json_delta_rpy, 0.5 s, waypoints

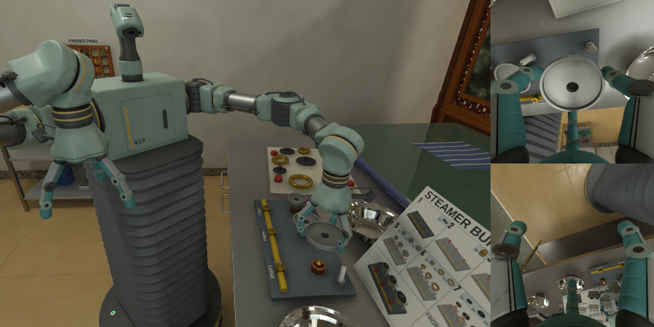R 366 -265 317, 0 0 -100, 0 100 0, 142, tips 0 -82 147, 71 41 147, -71 41 147. L 652 166 152, 0 0 -100, 95 -31 0, 95, tips 0 57 147, 49 -28 147, -47 -27 147. Base. Camera 919 -395 641, -63 63 -45, 70 72 2

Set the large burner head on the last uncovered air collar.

{"right": {"position": {"x": 1.6, "y": -0.4, "z": -1.0}, "rotation": {"roll": 0.1, "pitch": 0.1, "yaw": 0.0}}, "left": {"position": {"x": -2.7, "y": 0.6, "z": -34.1}, "rotation": {"roll": 0.0, "pitch": 0.1, "yaw": 0.0}, "grip": 0.57, "thumb": {"thumb_x": 0.0, "thumb_y": -10.8, "thumb_z": -0.4}, "index": {"index_x": -14.3, "index_y": 8.5, "index_z": -1.0}, "middle": {"middle_x": 14.0, "middle_y": 9.0, "middle_z": -2.0}}}
